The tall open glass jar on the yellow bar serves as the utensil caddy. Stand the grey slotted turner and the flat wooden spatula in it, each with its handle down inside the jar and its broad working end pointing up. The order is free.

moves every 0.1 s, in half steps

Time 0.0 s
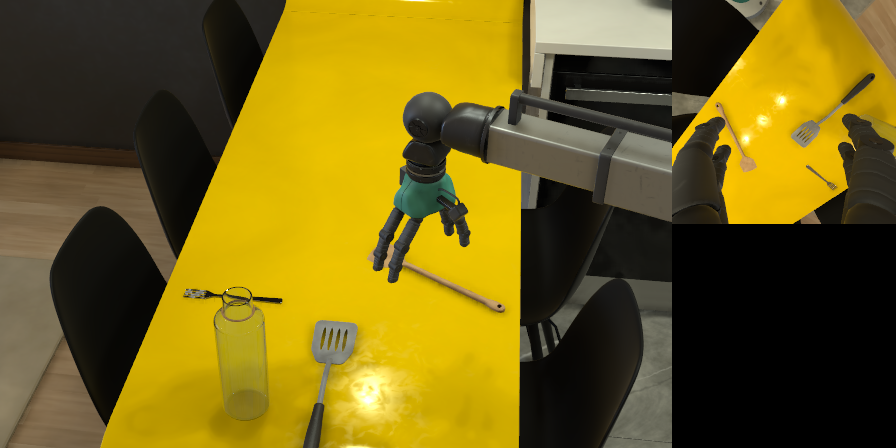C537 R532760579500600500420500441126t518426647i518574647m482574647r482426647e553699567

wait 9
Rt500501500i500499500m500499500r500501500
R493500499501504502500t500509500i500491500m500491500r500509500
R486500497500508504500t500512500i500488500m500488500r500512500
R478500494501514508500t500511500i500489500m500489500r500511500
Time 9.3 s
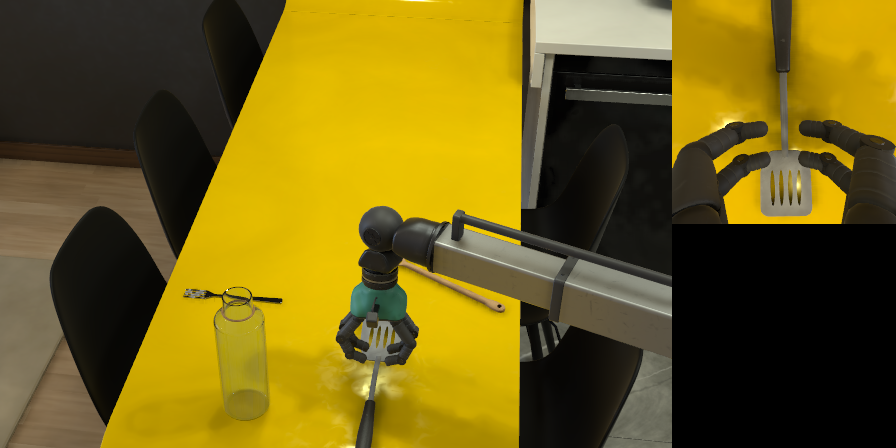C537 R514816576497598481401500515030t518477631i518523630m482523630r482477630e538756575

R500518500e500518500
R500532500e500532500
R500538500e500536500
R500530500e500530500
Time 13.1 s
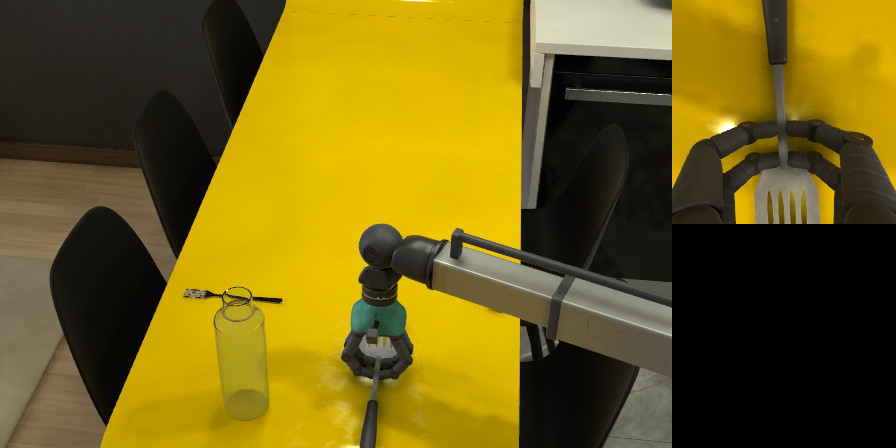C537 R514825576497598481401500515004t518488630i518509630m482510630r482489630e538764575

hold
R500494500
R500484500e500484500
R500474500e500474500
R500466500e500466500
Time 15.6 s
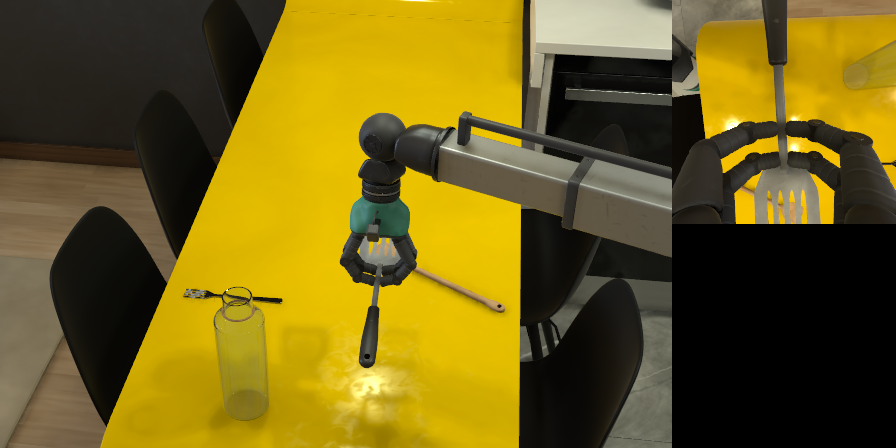C537 R514772576497598480401500515004t518488630i518509630m482510630r482489630e538712576

R500444500e501458502
R500446500e500458500
R500450500e501458497
R500460500e500460496
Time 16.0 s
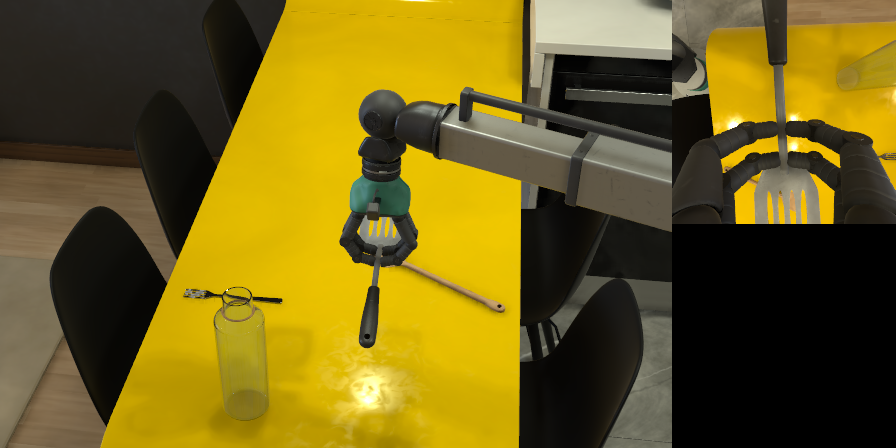C537 R514762576497598481401500515004t518488630i518509630m482510630r482489630e538702576

R500472500e501472497
R500486500e502488499
hold
hold
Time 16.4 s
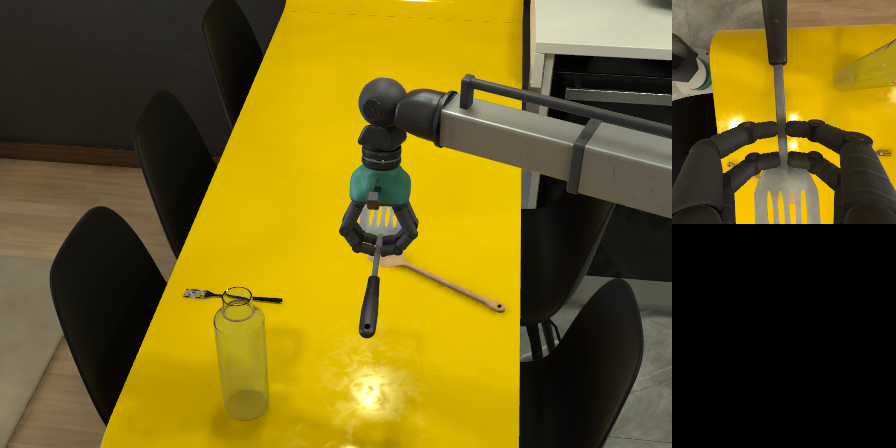C537 R514758576497598481401500515004t518488630i518509630m482510630r482489630e538698575

R494502496504498500500
R485504495509498501500
R476504493515496500500
R468506491522494502500
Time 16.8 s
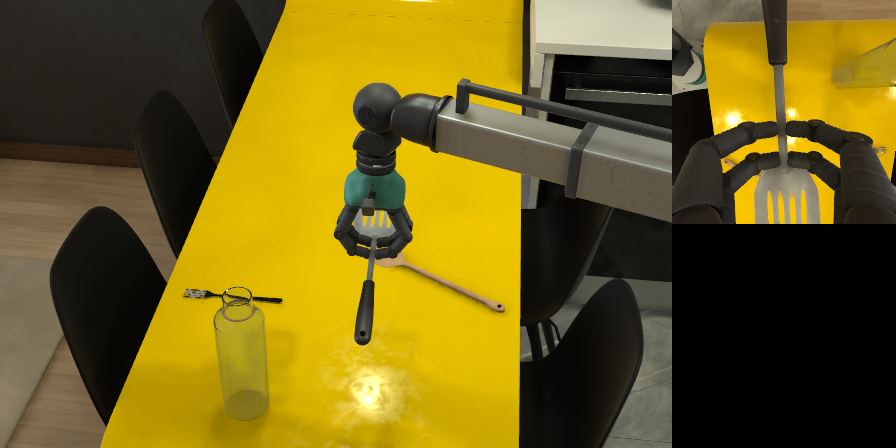C537 R511759575497599488401499514004t518488630i518509630m482510630r482489630e535698571

R463504493527492502500
R461500494531492503500
R464496497533490502500
R468490500533490502500
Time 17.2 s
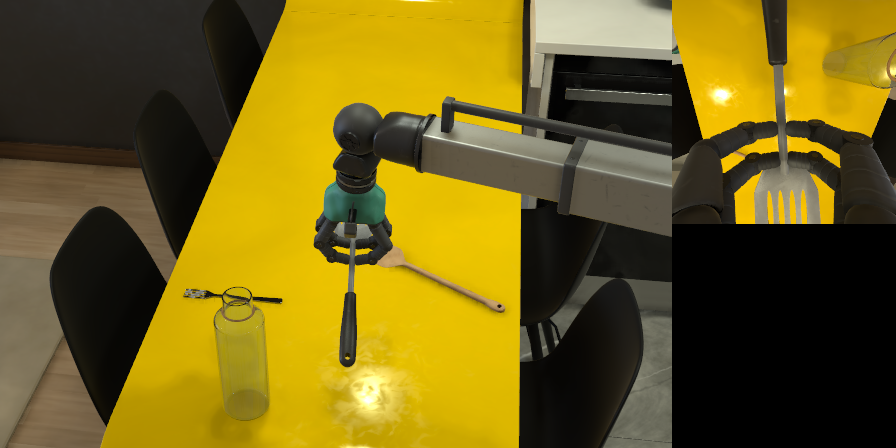C537 R503759575495599511400495506004t518488630i518509630m482510630r482489630e529698558

R471486503533490502500
R471484503533490502500
R471480503533490502500
R474476504535490501500
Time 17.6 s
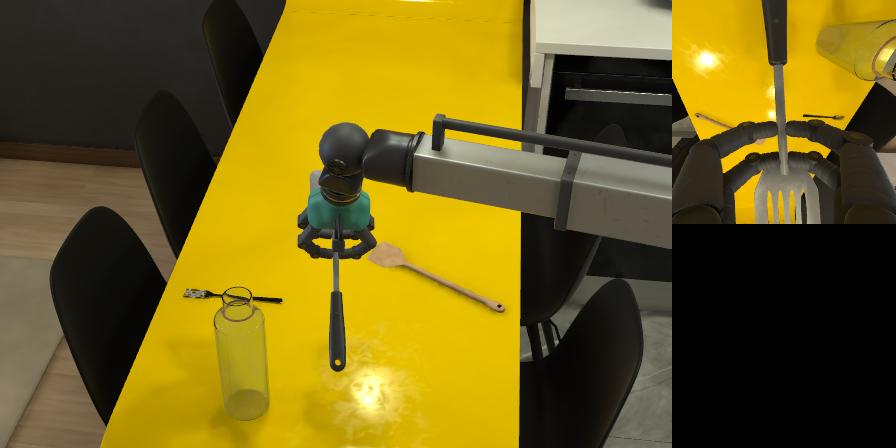C537 R496755576492593535400493497004t518488630i518509630m482510630r482489630e525698546

R474472504534490504500
R474466504534490504500
R473462502533488502500
R472460500533488502500
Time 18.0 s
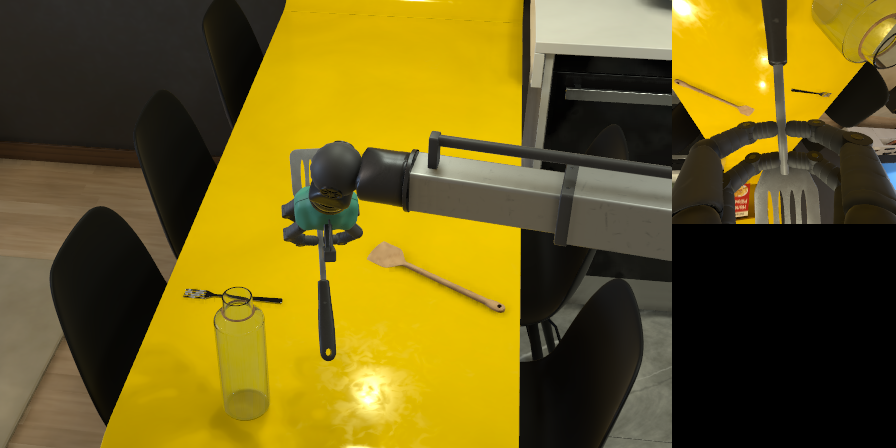C537 R490748577486581557401493487004t518488630i518509630m482510630r482489630e522698536

R473458498533488502500
R472456494533488502500
R471452492534488504500
R468450491532486505500
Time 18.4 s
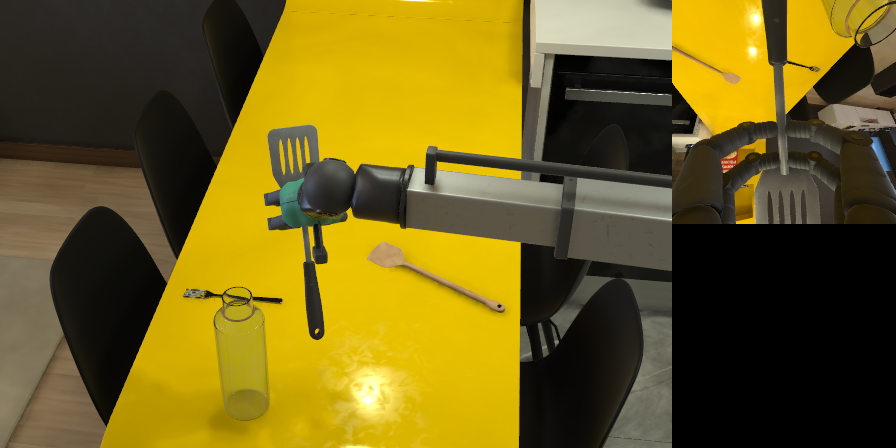C537 R483737577479565573403496476004t518488630i518509630m482510630r482489630e521698526

R467448487532486505500
R467446481532486505500
R465444477532484505500
R462444474532484505500
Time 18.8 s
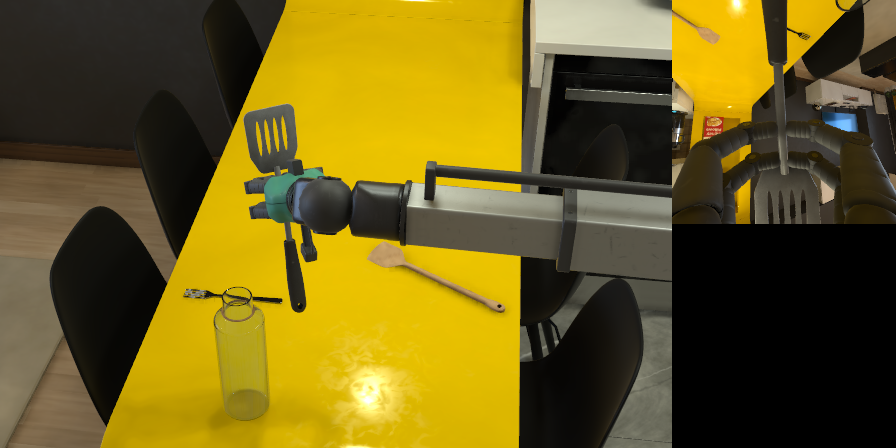C537 R475725573468545583407499464004t518488630i518509630m482510630r482489630e520698518

R457444468531484507500
R451446464527482509500
R453456463522482511500
R456468466514484509500
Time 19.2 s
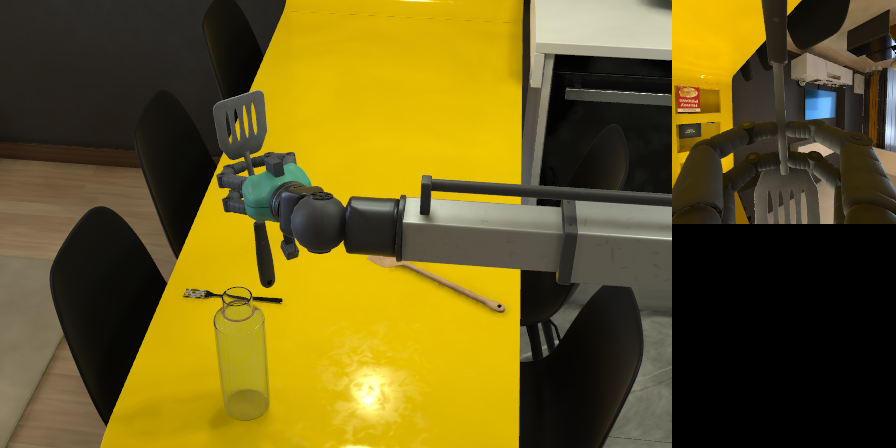C537 R465714565455526585412502453004t518488630i518509630m482510630r482489630e518698510

R462480474506488510500
R468490480501492508500
R480498488498496505500
R489500494499496503500
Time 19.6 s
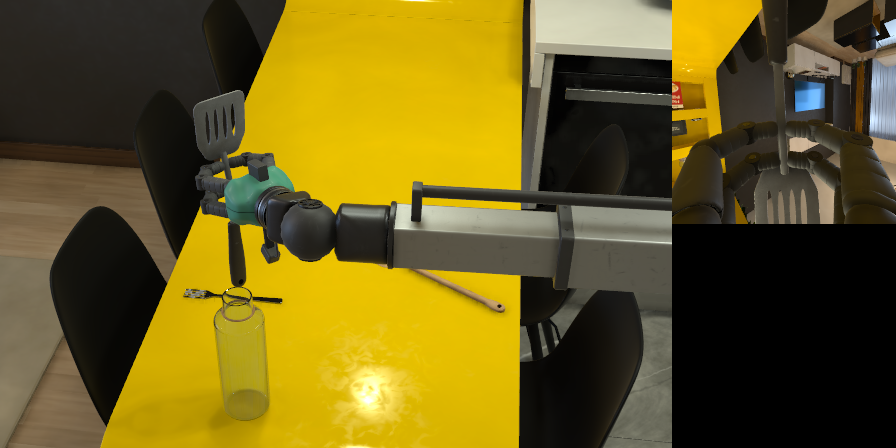C537 R458711561448521583415498447004t518488630i518509630m482510630r482489630e515698507

R497500497
hold
hold
hold
R498502505
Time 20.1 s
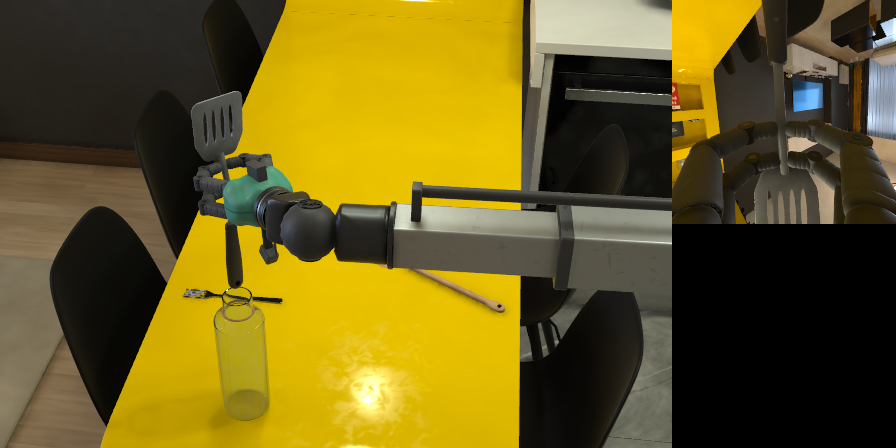C537 R457711560447521582416498446004t518488630i518509630m482510630r482489630e515698507

R497502508
R497502508
R498502505
hold
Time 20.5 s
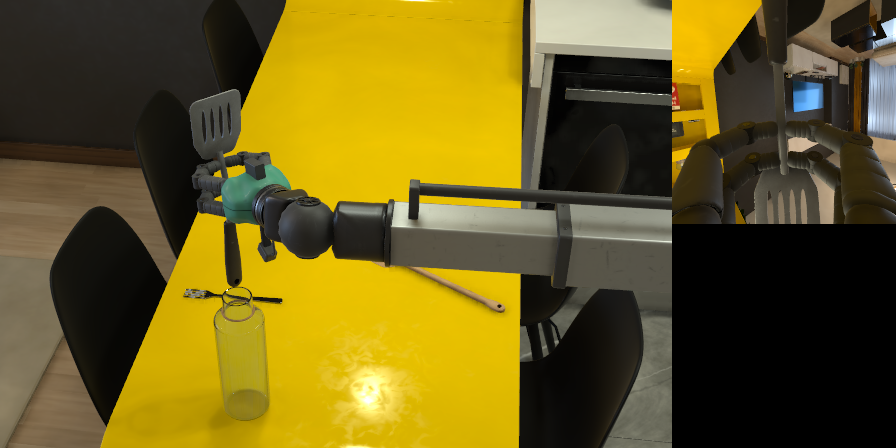C537 R457711562447521582416498446004t518488630i518509630m482510630r482489630e514698508

R500500500498500501500
hold
hold
R500502500
